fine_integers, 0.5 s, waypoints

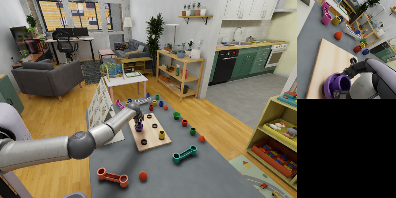R 646 9 69, 1 0 -100, 67 75 1, 26, tips 12 19 104, 20 57 105, 5 58 105, -8 36 47. Base. Camera 396 -637 636, 39 78 -49, 90 -44 0
64555,883,6855,11174,29241,114,2649,1244,1869,10423,2025,5724,10520,484,5832,10506,-849,3597,4651,0,0,0

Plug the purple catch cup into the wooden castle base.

64415,878,4673,11245,29374,35,1212,1491,4307,9654,1812,4467,10103,520,4615,9988,-847,3600,4643,0,0,0
